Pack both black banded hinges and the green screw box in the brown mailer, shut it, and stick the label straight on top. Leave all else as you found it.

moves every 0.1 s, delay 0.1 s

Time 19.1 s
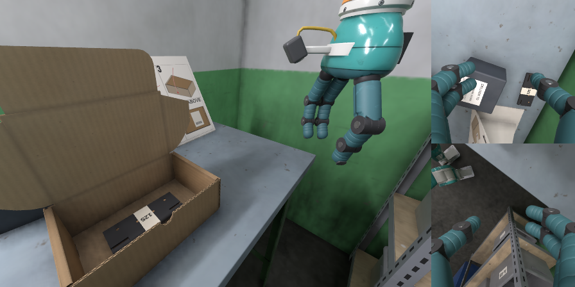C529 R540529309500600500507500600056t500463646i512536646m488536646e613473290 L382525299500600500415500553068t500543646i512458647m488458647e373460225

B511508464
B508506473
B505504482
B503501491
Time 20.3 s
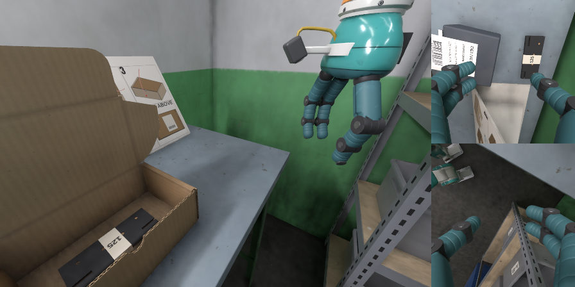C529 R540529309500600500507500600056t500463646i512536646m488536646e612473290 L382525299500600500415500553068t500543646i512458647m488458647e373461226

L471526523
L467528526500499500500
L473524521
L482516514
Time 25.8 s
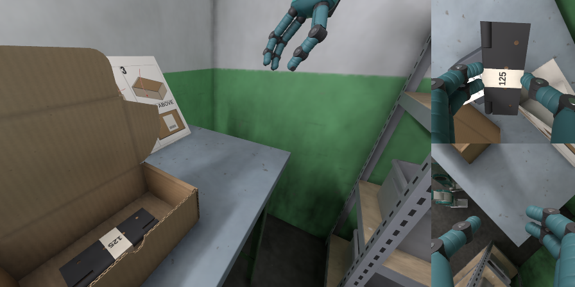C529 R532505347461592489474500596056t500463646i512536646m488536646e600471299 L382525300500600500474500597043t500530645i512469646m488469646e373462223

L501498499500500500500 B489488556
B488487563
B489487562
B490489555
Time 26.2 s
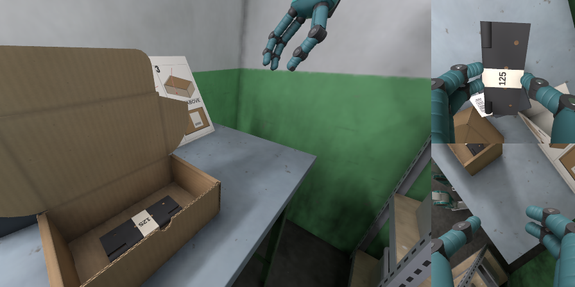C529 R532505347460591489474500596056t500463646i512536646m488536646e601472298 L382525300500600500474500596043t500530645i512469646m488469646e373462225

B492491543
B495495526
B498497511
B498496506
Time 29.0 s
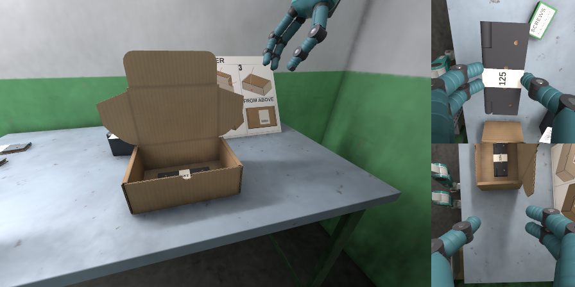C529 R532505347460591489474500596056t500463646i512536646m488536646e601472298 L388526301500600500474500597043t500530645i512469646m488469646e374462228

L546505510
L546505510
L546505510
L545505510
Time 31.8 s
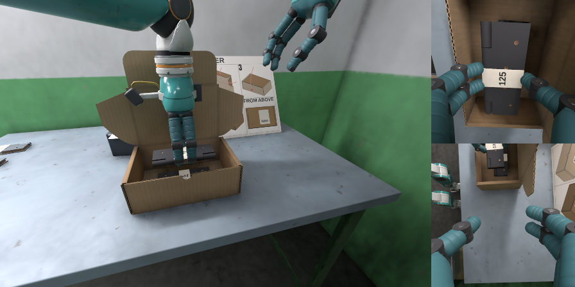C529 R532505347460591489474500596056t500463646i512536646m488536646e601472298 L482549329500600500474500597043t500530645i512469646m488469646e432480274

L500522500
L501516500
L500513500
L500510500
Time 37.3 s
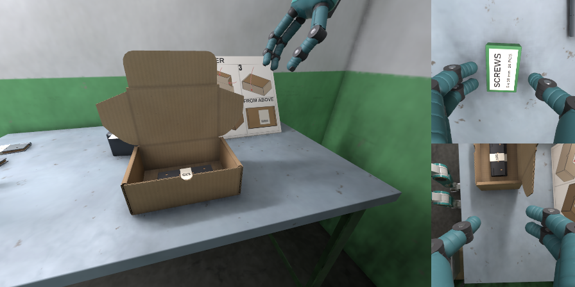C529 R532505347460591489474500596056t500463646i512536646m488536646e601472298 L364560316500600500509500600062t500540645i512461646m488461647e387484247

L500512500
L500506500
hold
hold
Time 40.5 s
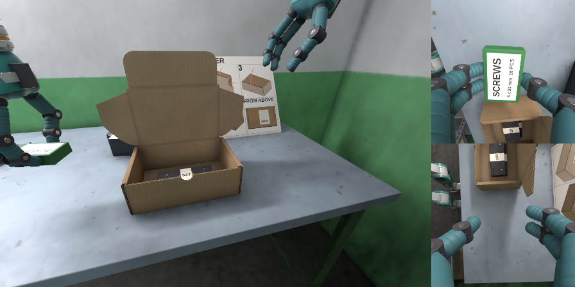C529 R532505347460591489474500596056t500463646i512536646m488536646e601472298 L430537314500600500490499599039t500528645i512472646m488472646e390471252

L562499502499494500500
L562500505500494499500
L563501509500495499500
L560501512500495499500
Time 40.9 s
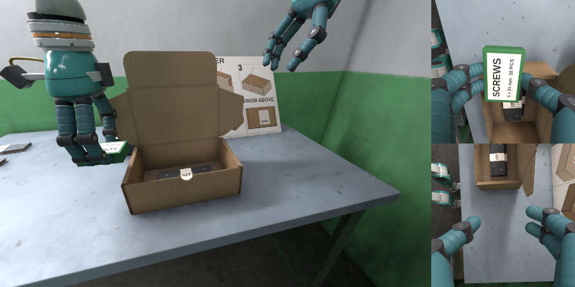C529 R532505347461591489474500596056t500463646i512536646m488536646e601472298 L454537316500600500483500598039t500528645i512472646m488472646e400472261

L559501513500495500500
L554502513500495500500
L543501511
L528500507501498499500
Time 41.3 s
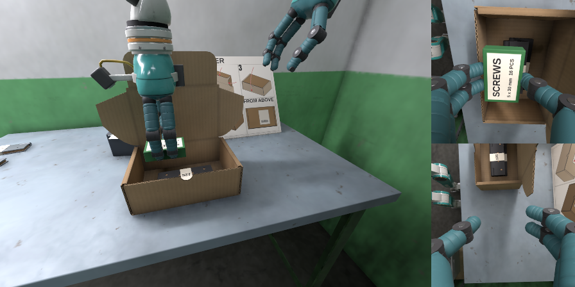C529 R532505347460591489474500596056t500463646i512536646m488536646e600472298 L478538322500600499476501597039t500528645i512472646m488472646e420474272

L514500504
hold
L500500500500500500500
hold
L499501501
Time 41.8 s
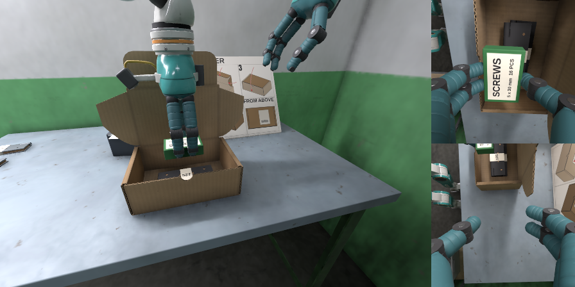C529 R532505347460591489474500596056t500463646i512536646m488536646e601472298 L483538323500600500474500597039t500528645i512472646m488472646e428474274

L497509509
L495519517
L496527515
L498529508
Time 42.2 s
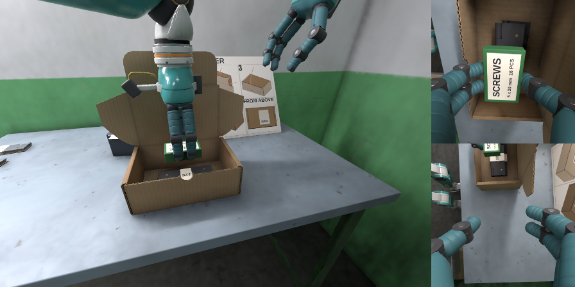C529 R532505347460591489474500597056t500463646i512536646m488536646e601472298 L482545328500600499474501597039t500528645i512472646m488472646e431478274

L499526503
L500521501
L501516500
L500512500
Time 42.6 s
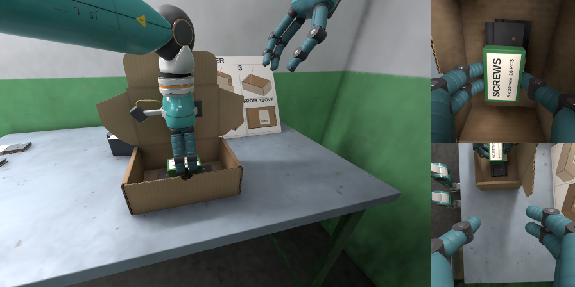C529 R532505347460591489474500596056t500463646i512536646m488536646e601472298 L482555329500600500474500597039t500528645i512472646m488472646e433483274

L499507500
hold
hold
hold
L500500500500501500500t500485496i500513497m500512497
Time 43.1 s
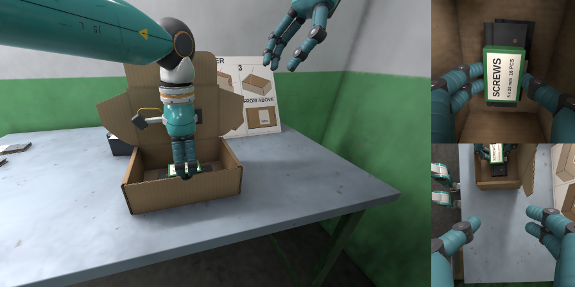C529 R532505347460591489474500596056t500463646i512536646m488536646e601472298 L482557329500600500474500597039t500528645i512472646m488472646e433484274

Lt500499500i500501500m500501500
Lt500501500i500499500m500499500
Lt500502500i500497500m500497500
Lt500503500i500496500m500496500
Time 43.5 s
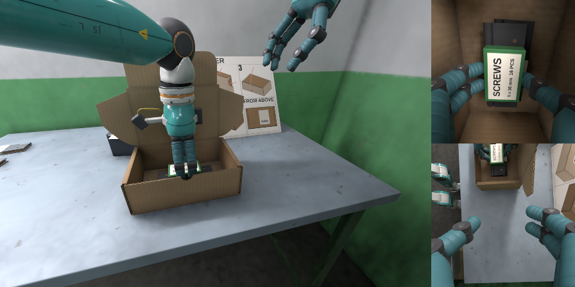C529 R532505347460591489474500596056t500463646i512536646m488536646e601472298 L482557329500600500475500597044t500530645i512470647m488470646e433484274

hold
Lm500499500
Lt500502500m500499500
R499500501 L500492500
R497500503 L500479500
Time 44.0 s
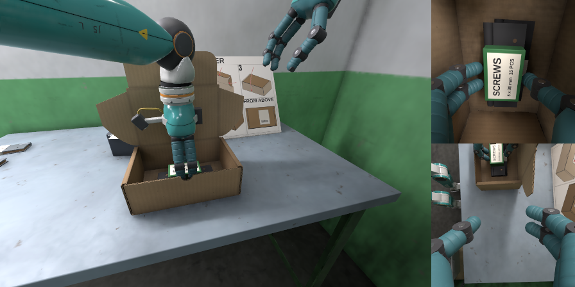C529 R532505347460591489474500597056t500463646i512536646m488536646e600472298 L482557329500600500475500597049t500533645i512467647m488467646e433484274

R496500505 L501467497
R495500506 L502461491t500501500
R494500508 L494458487501500495500
R493500509 L480457483503500486500
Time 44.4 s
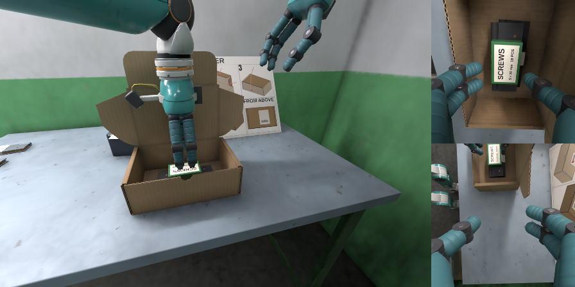C529 R530505350460591489474500596056t500463646i512536646m488536646e597472299 L482542327501600501475500597050t500534645i512467647m488467646e426475273

R491500509 L464460483505500478500
R490500510 L453463485506500472500
R490500511500501500500 L450465492507500469500
R492500510 L450464500508500467500
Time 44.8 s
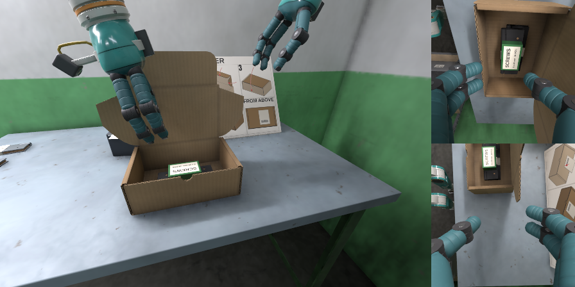C529 R526505354460591489474500597056t500463646i512536646m488536646e591471302 L467525320534594509475500597050t500534645i512467647m488467646e395476256

R493500509 L453464510508501467500
R494499508 L456465519508501467500
R495500508 L460467526507500468500
R496501507 L464469530507500470500
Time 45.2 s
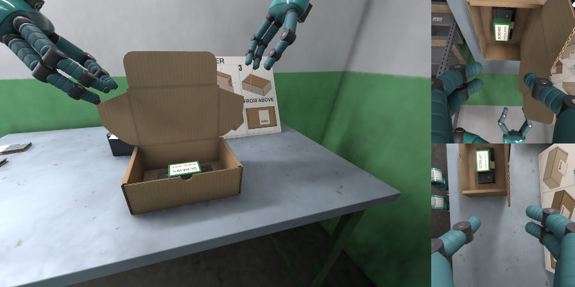C529 R523505358460591489475500597056t500463646i512536646m488536646e586471304 L449508325573565519475500597050t500534645i512467647m488467646e385484244

R496500505 L472475528506500475500
R498499503 L480483521504500481500
R499500502 L489490512503500489500
L496496505
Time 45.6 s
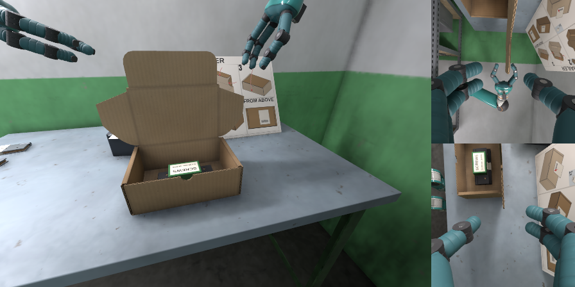C529 R522505359460591489475500597056t500463646i512536646m488536646e584470304 L438498335590538523475500597051t500534645i512467647m488467646e389488248

hold
hold
hold
L500500500500500499500
R499501500t500505499i500496500m500496500 L500500500t500496500i500504500m500504500
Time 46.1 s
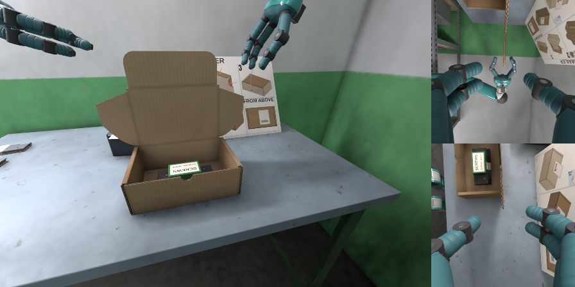C529 R522505360460591489475500597056t500463646i512536646m488536646e584470304 L437497336591535524475500597051t500534645i512467647m488467646e390488249

R498505500i500495500m500495500 L505502501500499500500i500505500m500505500
R496509500t500505500 L512505502t500496500i500505500
R494514499t500505500i500495500m500495500 L517507503t500496500i500505500m500505500
R493517499t500504500i500495500m500495500 L520507504t500496500i500505500m500505500
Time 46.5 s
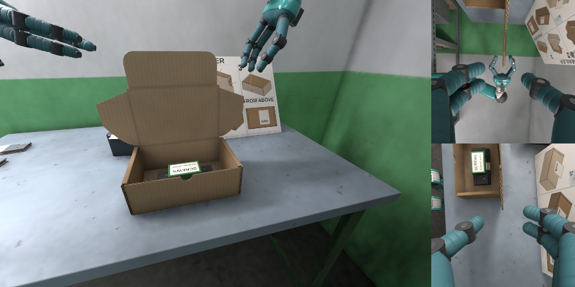C529 R520508360460591489475500597046t500468645i512531646m488532646e583472305 L441499337591534524474500597042t500530645i512471647m488471646e391490249

R493518499t500505500m500495500 L520507505t500496500i500505500m500505500
R493517498t500505500i500496500m500495500 L519507505t500496500i500505500m500505500
R493515498t500505500i500496500m500495500 L516506504t500496500i500505500m500504500
R493513499t500505500i500496500m500496500 L515505504t500496500i500505500m500505500
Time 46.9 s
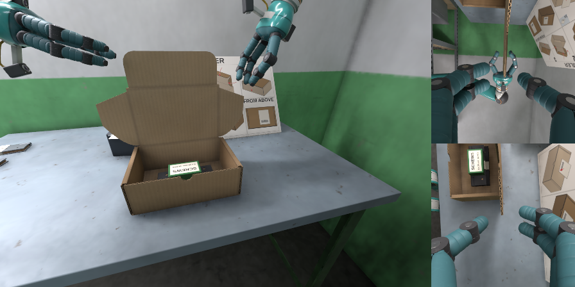C529 R518514359460591489474500597036t500474645i512527646m488526646e582475305 L448501339591534524474500597032t500526645i512477647m488476646e393491251

R494513499t500504500i500496500m500496500 L514505504t500496500i500505500m500504500
R495513499t500504500i500496500m500496500 L514505504t500496500i500505500m500504500
R495513498t500504500i500496500m500496500 L515506504t500496500i500505500m500504500
R495512498t500504500i500496500m500496500 L514505504t500496500i500505500m500504500
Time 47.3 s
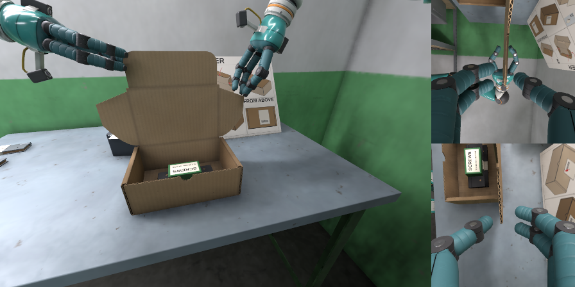C529 R515521358460591489474500597024t500480645i512521646m488521646e581479304 L455504341591534524474500597021t500521645i512483647m488482646e396493253

R494513499t500504500i500496500m500496500 L512504503t500496500i500505500m500504500
R494512499t500504500i500496500m500496500 L509503502t500496500i500505500m500504500
R496510499t500504500i500496500m500496500 L505502501t500496500i500505500m500505500
R497507499t500504500i500496500m500496500 Lt500496500i500505500m500505500
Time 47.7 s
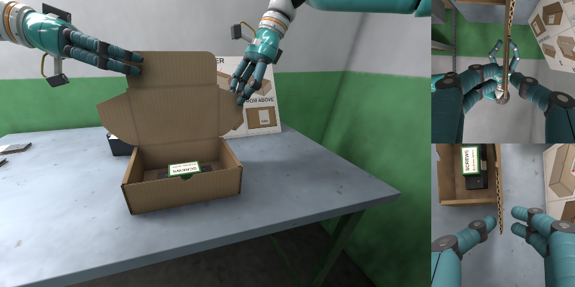C529 R513526358460591489474500597016t500484645i512517646m488517646e580481304 L460505342591534524474500597012t500516645i512488647m488486646e398494254

R498504500t500504500i500496500m500496500 Lt500496500i500505500m500505500
Rt500504500i500496500m500496500 Lt500496500i500505500m500505500
Rt500504500i500496500m500495500 Lt500496500m500505500
Rt500499500i500496500m500495500 Lt500496498i500504498m500503498
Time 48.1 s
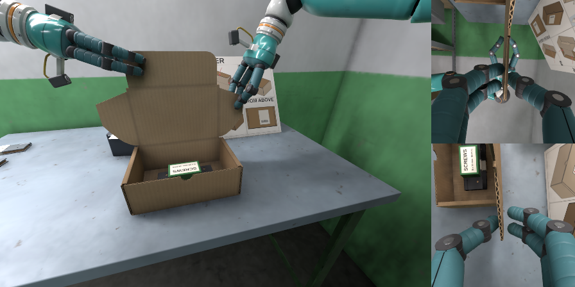C529 R512528357460591489474500597006t500489645i512512646m488512646e580482304 L460506342591534524474500597001t500512645i512494647m488493647e398494254

Ri500496500m500495500 Lt500486493i500512494m500510495
Ri500496500m500495500 L500501500t500476486i500520489m500517491
Ri500495500 Lt500474484i500522487m500519490
Rt500501500i500500499m500499500
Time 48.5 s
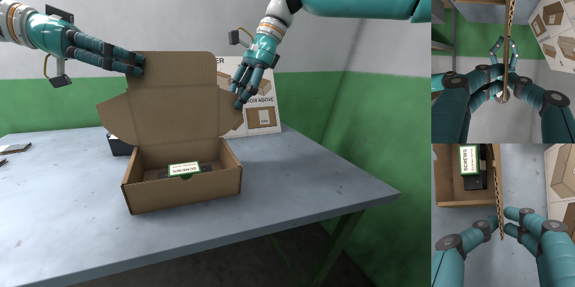C529 R512528357460591489474500597003t500488645i512508646m488507647e580482304 L460506342591534524474500597000t500510644i512495646m488495645e398494254

Rt500512495i500493497m500493496 Li500522488
Rt500522489i500486493m500485492 L499500500501500500500
Rt500527484i500481490m500479488 L500500498507500502500
R500500500 L500500495515499504500
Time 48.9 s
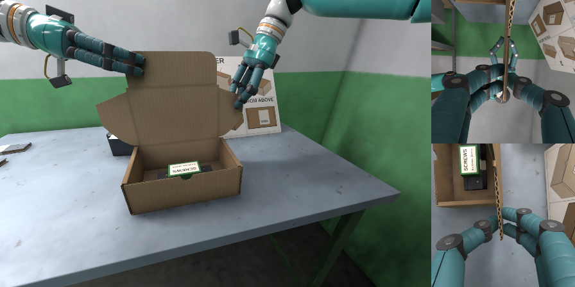C529 R512528357460591489474500597000t500490645i512505645m488505646e580482304 L460506342591534524474499597000t500509644i512496646m488495645e398494254

Rm500479488 L501501493522499506500
Ri500482490 L501502492527500507500
L501503491530500507500
L501504490533500508500i500524487m500516492
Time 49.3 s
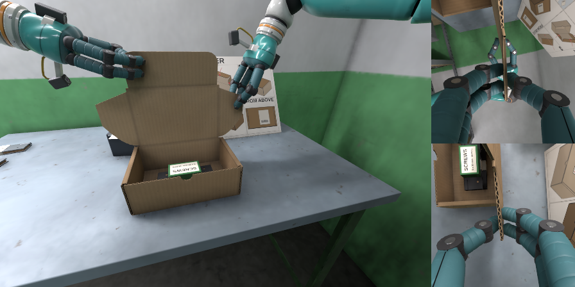C529 R512528357460591489474500597000t500491644i512504645m488505646e580483304 L461506339587532536476464590000t500509644i512494647m488497645e392501245

L502506489535500509500
L502509489537500509500
R501500501500500499500 L501511490538500509500i500525486m500513493
L501512491539500510500
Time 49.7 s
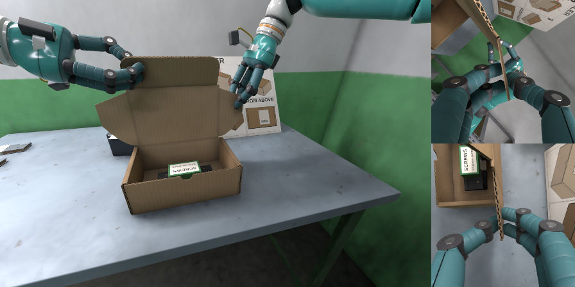C529 R512528357460591490474500597000t500491644i512504645m488505646e580483304 L462509335584521550484421559000t500510644i512494647m488498645e391513235

L500514494539499510500
R501500500 L500515495538500509500
L499514497536500509500
L498514499535500508500
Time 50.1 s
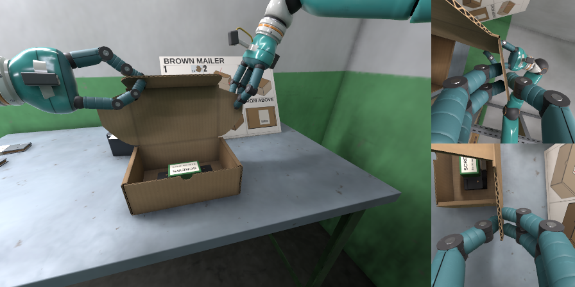C529 R512528357461591490474500597000t500491644i512504645m488505646e580482304 L463514332582504557498400509000t500510644i512494647m488498645e400529227

L498513501532500507500
L498512502529500507500
L498509502525500506500i500526485
L498507502520500504500
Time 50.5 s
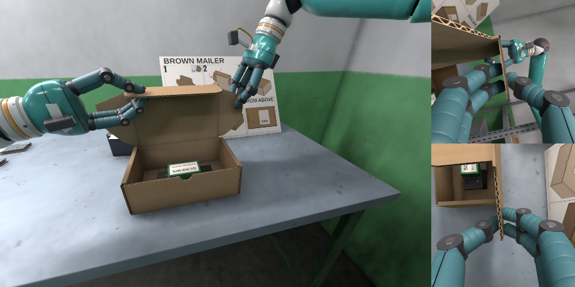C529 R511528357461591490474500597000t500491644i512504645m488505646e580482304 L463519332582490556509405469000t500510644i512494647m488498645e410536226

L498504501512500502500
hold
hold
hold
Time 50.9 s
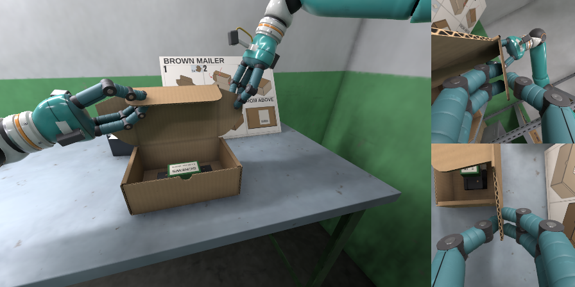C529 R511528357461591490474500597000t500491644i512504645m488505646e580482304 L463521332583483553513413452000t500510644i512494647m488498645e415539227

L498496500492500498500t500486494i500514494m500507497
L499492499482500495500t500499500i500501500m500501500
L499490498474500493500t500501500i500499500m500499500
L500489498470500492500t500502499i500498499m500497499
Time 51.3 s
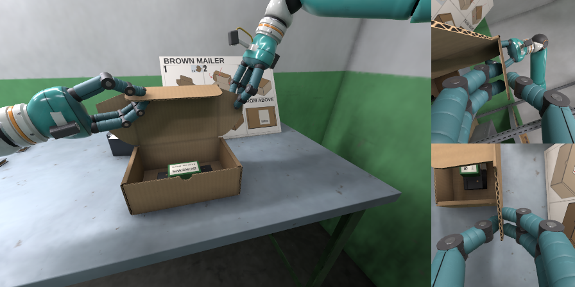C529 R512528357461591490474500597000t500491644i512504645m488505646e580482304 L463519332582489556509406468000t500512646i512493647m488497646e412537226

L500488499468500491500t500502499i500496500m500496500
L500489500468500491500t500507499i500489500m500488501
L500491501472501493500t500516500i500484500m500481502
L498492500477501494500t500517500
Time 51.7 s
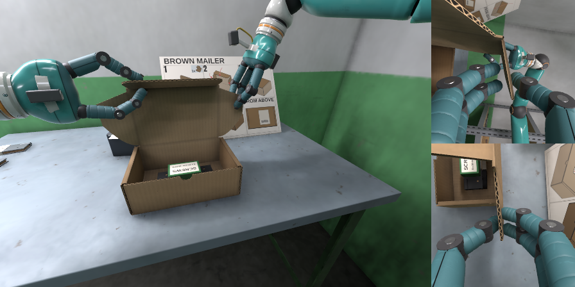C529 R512528357461591490474500597000t500491644i512504645m488505646e580482304 L463514332582507557495402519020t500522645i512483647m488486646e396525228

L489494493487500497500t500510500m500489501
L478495486496501500500t500500501m500495500
L470496484504506505500t500495500
L468495487510511511500
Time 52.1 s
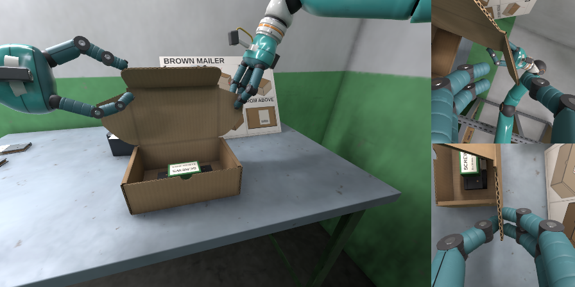C529 R512528357461591490474500597000t500491644i512504645m488505646e580482304 L456513328583512555494405529037t500530646i512476647m488476647e391521226

L474495495515516516500
L481496502517520519500
L486496505518522520500
L487496505518522521500
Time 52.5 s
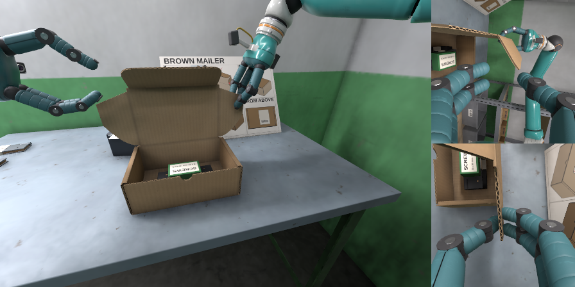C529 R512528357461591490474500597000t500491644i512504645m488505646e580482304 L445511326591525533526403501034t500527645i512475647m488475647e389512234

L488497505518521521500
L489498506518521521500
L491499507518521521500
L492499507518521521500
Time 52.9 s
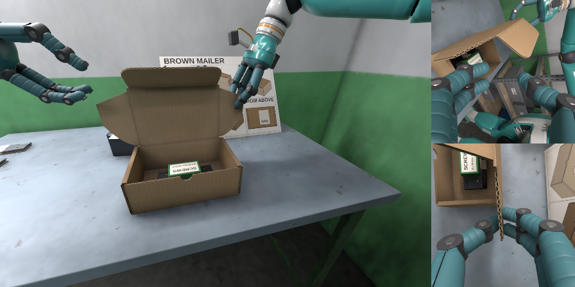C529 R512528357461591490474500597000t500491644i512504645m488505646e580482304 L440510328588544516547417469034t500527645i512475647m488475647e391502244

Ri500481489 L494500507518521521500
L496501507518521522500
L498502508518520521500
L499503509519521521500
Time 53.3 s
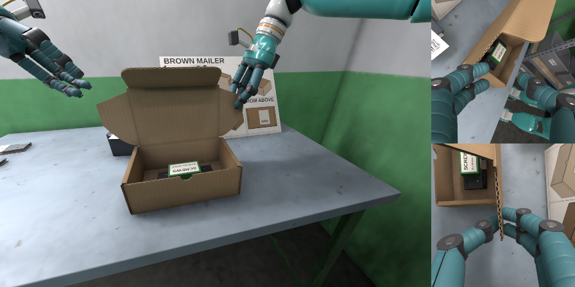C529 R512528357461591490474500597000t500491644i512504645m488505646e580482304 L437511331571570505552451430034t500527645i512475647m488475647e396487255

L500504509519521521500
L502504508518521521500
L502505508518521521500
L502505508517519519500
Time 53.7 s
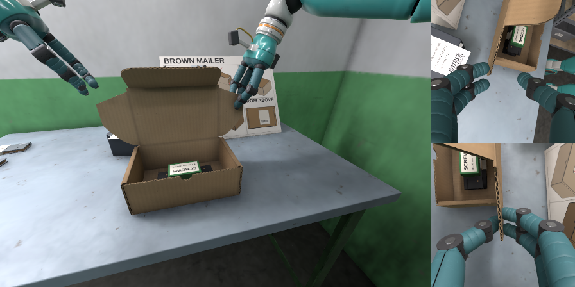C529 R512528357461591489474500597000t500491644i512504645m488505646e580482304 L437514335548588507535488407034t500527645i512475647m488475647e399482259

L501503505510511512500
hold
L500499500
hold
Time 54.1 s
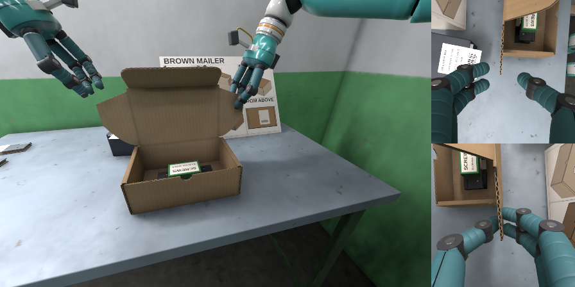C529 R512528357461591489474500597000t500491644i512504645m488505646e580482304 L437515336539591510526500403034t500527645i512475647m488475647e399481259

Rt500523487i500483490m500481490 L501501500t500496500i500505500m500504500
Rt500519490i500485492m500484492 L503507501m500505500
Rt500517492i500487494m500485493 L505513502500501500500t500496500i500505500m500505500
Rt500515493i500489495m500487494 L506516503t500496500i500505500m500505500
Rt500514494m500488494 L507517503t500496500i500505500m500505500
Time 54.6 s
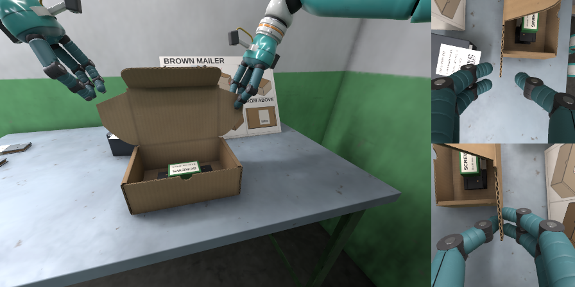C529 R512528357461591490474500597000t500490645i512505645m488505646e580482304 L438518336539591510525500403025t500522645i512480647m488480647e400483260

Rt500513494i500490495m500489495 L508517502t500496500i500505500m500505500
Rt500512494 L508516502t500496500i500506500m500505500
Ri500491496 L506513502t500496500i500506500m500505500e503511500
Rt500512495m500490496e502497501 L504510501t500496500i500506500m500505500
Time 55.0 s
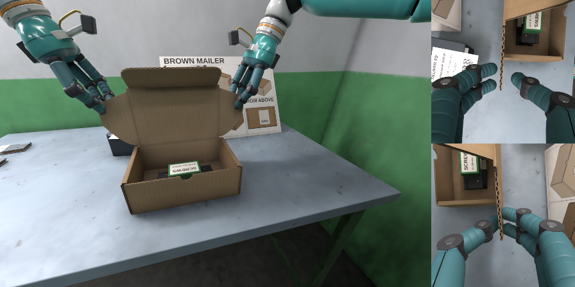C529 R512528357461591489474500597000t500490645i512505645m488505646e580482304 L441525338539591510525500403014t500517645i512487647m488486647e402487260

Rt500511495i500492496 L503506500t500496500i500506500m500505500
Lt500496500i500501500m500505500
Lt500496500m500505500
R500500500500501500500 L500500499500498500500t500496500m500505500
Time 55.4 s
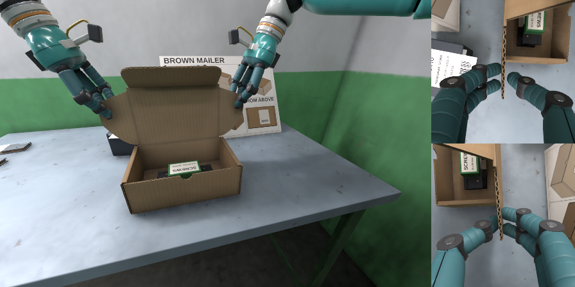C529 R512527357461591490474500597000t500490645i512505645m488505646e580481305 L442527338539591510525500403005t500512645i512490647m488491647e402487260

R501500497500508500500m500491495 L501500497500492500500t500496500m500501499
R501500493500516499500 L502500494500485501500t500495500m500500499
R501500490500521498500 L504500491499479502500t500498499i500504499m500505498
R500500489500525498500 L505500490499475502500t500495497i500507497m500511496
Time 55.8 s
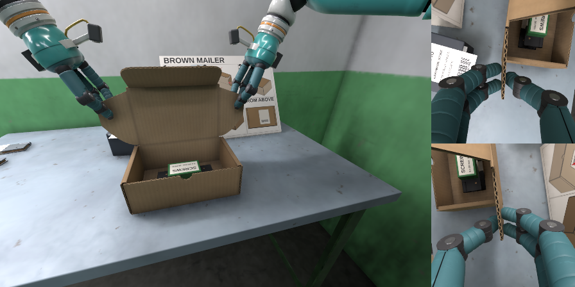C529 R512527356461592496490500600000t500490645i512504645m488506646e587482303 L443527336536592516541500409001t500508646i512490647m488490647e398489257

R498500488499527498500 L507500490499472501500t500491495i500510496m500515494
R496500486499529499500i500494498m500488495 L509499489500471500500t500489494
R494500485499530500500 L512499490500470499500m500514494
R492500485499531500500 L515499491500469499500e502508499
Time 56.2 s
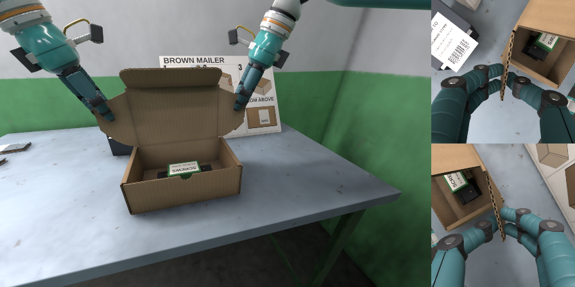C529 R512527351464593510526499597000t500490645i512504645m488507647e592482301 L445527332526593527570501429000t500508645i512494646m488492647e395491253

R489501485500531501500 L517499493501469499500t500490495e507509502
R486501486501530503500t500510496i500492496 L518499494503470498500
R485502487503528503500 L519500496504472498500
R484504488504526503500 L520501497505475499500i500510495m500511495
